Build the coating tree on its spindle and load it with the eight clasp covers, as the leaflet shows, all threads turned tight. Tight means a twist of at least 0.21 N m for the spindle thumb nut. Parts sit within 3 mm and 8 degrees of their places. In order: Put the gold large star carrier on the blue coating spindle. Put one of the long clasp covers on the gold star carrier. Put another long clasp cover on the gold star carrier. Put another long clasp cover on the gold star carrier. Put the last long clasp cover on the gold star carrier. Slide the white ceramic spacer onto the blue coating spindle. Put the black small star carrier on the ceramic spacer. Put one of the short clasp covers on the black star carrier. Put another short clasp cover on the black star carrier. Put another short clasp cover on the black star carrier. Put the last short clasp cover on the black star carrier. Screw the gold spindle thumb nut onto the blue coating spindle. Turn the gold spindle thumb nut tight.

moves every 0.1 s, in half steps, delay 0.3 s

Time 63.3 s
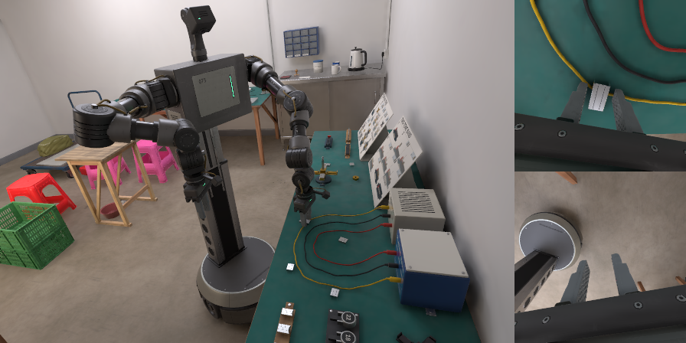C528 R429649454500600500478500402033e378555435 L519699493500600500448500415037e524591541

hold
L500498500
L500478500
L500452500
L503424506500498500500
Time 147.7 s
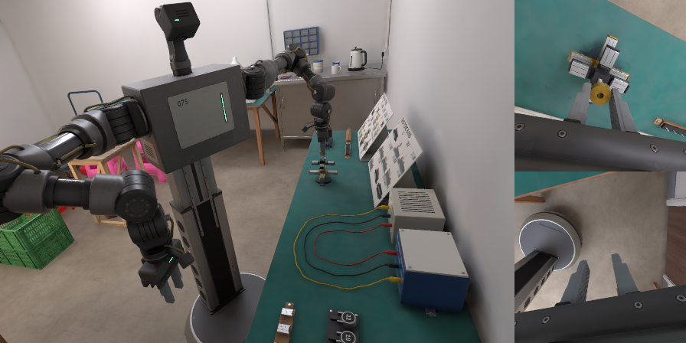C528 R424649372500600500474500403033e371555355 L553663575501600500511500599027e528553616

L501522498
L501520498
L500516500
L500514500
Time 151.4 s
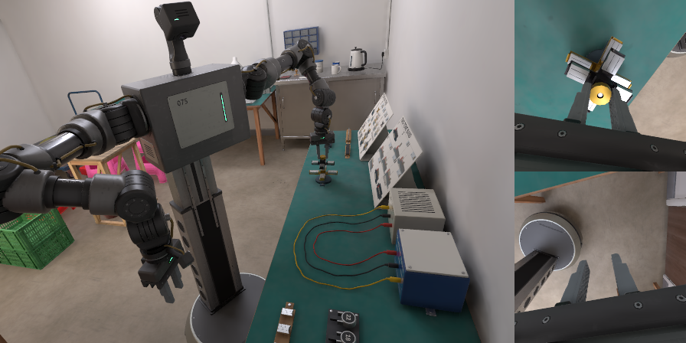C528 R424649372500600500474500403033e372555355 L553669575500600500403500523027e537550609

hold
hold
hold
L501502498500500500512
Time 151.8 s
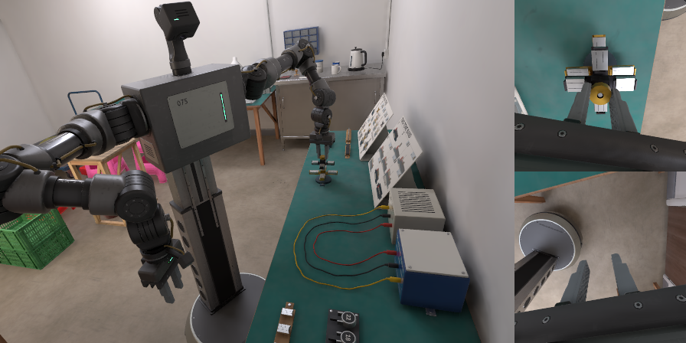C528 R424649372500600500474500403033e372555355 L553669575500600500415500553027e537550609

hold
hold
hold
L500500500500494500500
L500500500500472500500
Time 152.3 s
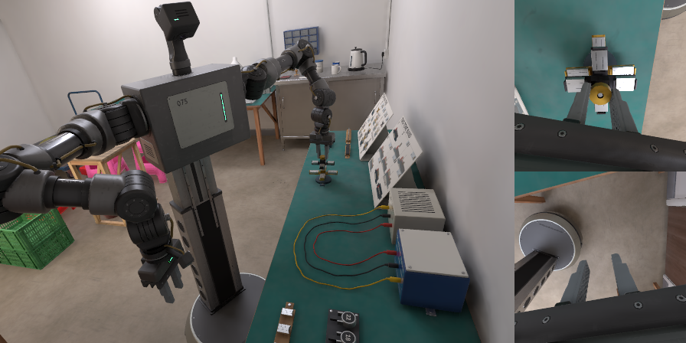C528 R424649372500600500474500403033e372555355 L553669575500600500415500553039e537550609

L498500499500444500500
L498500499500416500500
L500500500500398500500e495502504
L500500500500390500500
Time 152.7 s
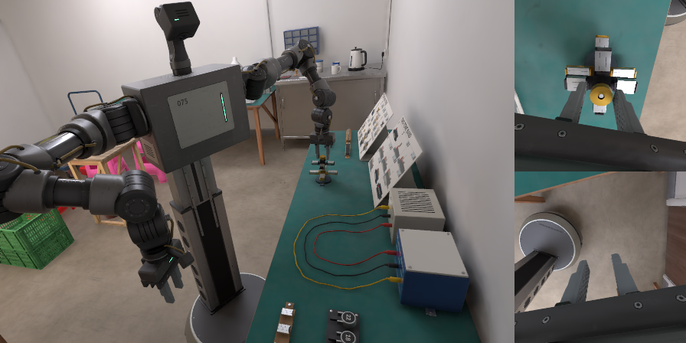C528 R424649372500600500474500403033e371555355 L553669575500600500406500534039e538550609

L500498500500388500500
L500500500500386500500e492508507
L500500500500386500500
L500500500500388500500
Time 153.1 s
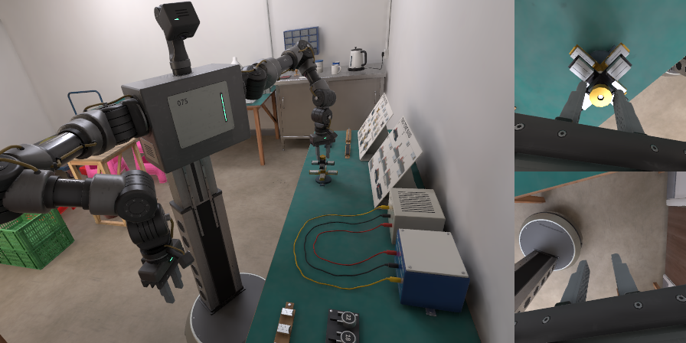C528 R424649372500600500474500403033e372555355 L553669575500600500409500458039e537550610

L500500500500390500500
L501500498500388500500e495506504
L500500500500388500500
L500500500500386500500
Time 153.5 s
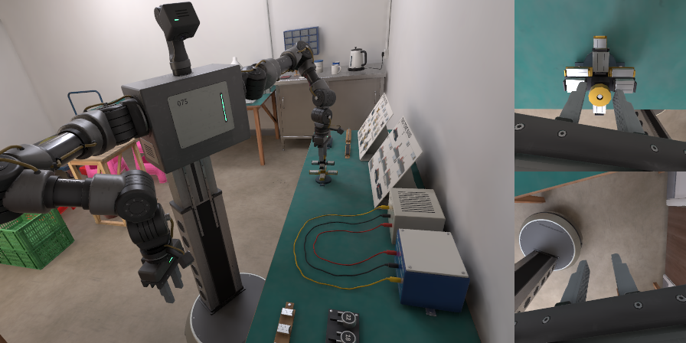C528 R424649372500600500474500403033e371555355 L553669574500600500471499404039e536551610

L500500500502388501500e495506504
L500498500502390501500
L500498500500388500500
L499500502500386500500
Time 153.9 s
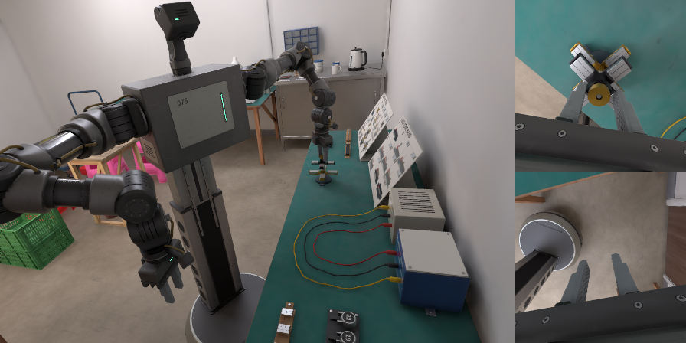C528 R424649372500600500474500403033e372555355 L553669574500600500551500414039e535553611

L500500500500386500500e496508503
L500500500500388500500
L500500500500388500500
L498500499500388500500e496508503
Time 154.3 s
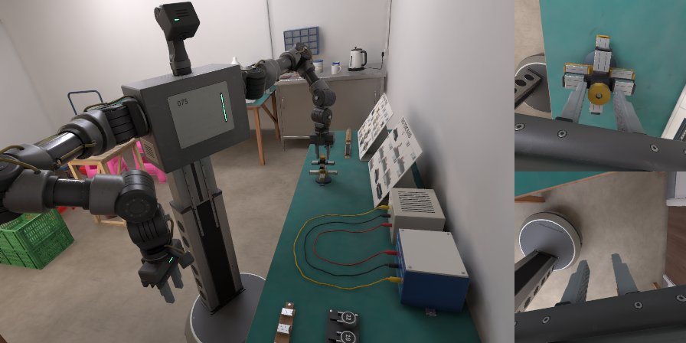C528 R424649372500600500474500403033e371555355 L553669574500600500598500481039e534553612

L500500500500388500500
L500500500500388500500
L500500500500388500500e495508504
L500500500500388500500
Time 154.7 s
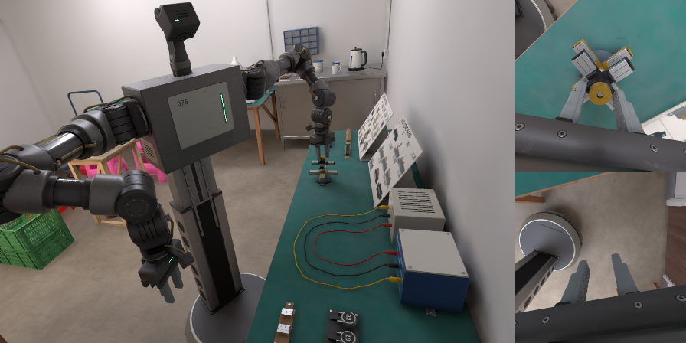C528 R424649372500600500474500403033e371555355 L553669574500600500580500559039e533555613

L500500500500392500500
L500500500499406502500
L500500500500428500500e493508505
L500500500500458500500
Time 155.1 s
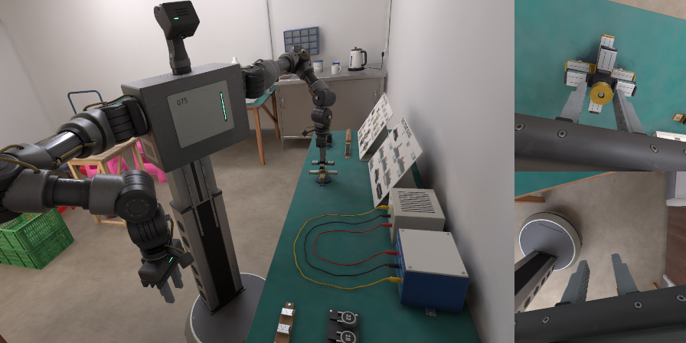C528 R424649372500600500474500403033e372555355 L553669575500600500511500599039e533556613

hold
hold
hold
L500500500500500500461
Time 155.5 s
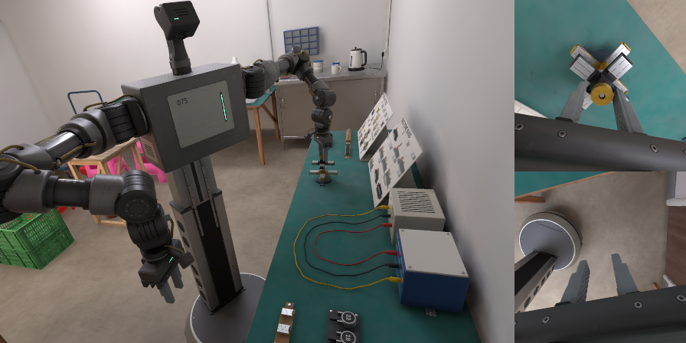C528 R424649372500600500474500403033e372555355 L553669574500600500477500597039e532557614

hold
hold
hold
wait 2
L499500497500516500500
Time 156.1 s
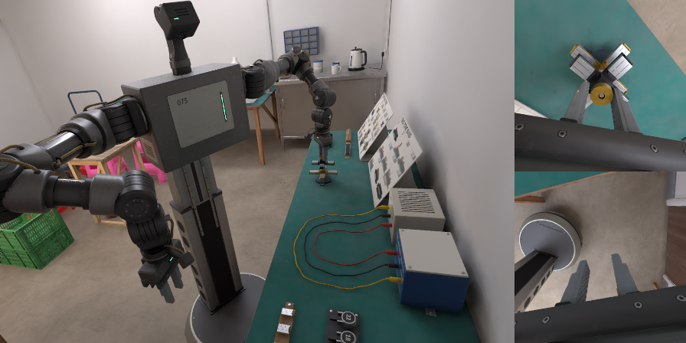C528 R424649372500600500474500403033e372555355 L553669575500600500477500597027e532557614

L499500497500542500500
L499500497500572500500
L499500497500596500500
L499498497500608500500e500496500
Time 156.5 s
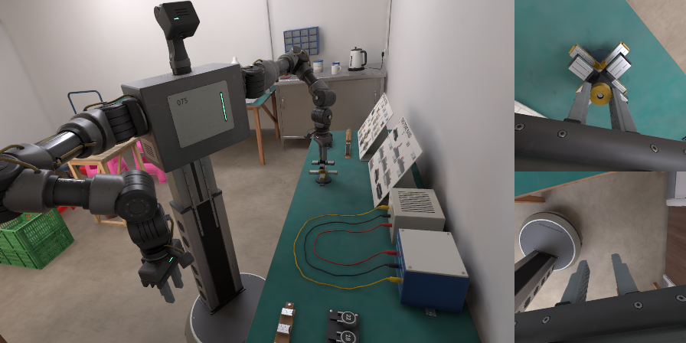C528 R424649372500600500474500403033e372555355 L553669575500600500485500599027e532556614

L501498498500612500500
L501498498500612500500
L501498498500614500500e504496497
L501498498500612500500
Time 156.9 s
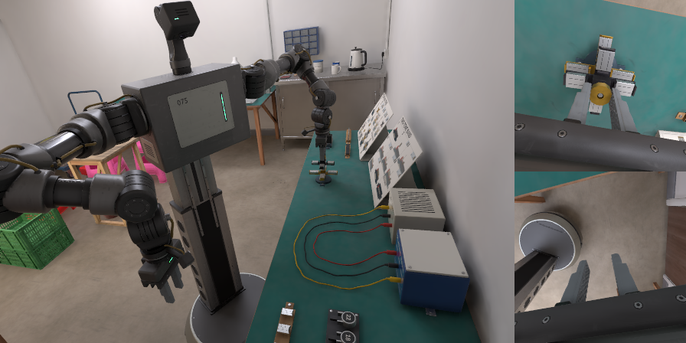C528 R424649372500600500474500403033e372555355 L553669575500600500552500585027e533555613

L501498498498612499500
L503498499500612500500
L503498499500614500500e504498497
L503498499500614500500
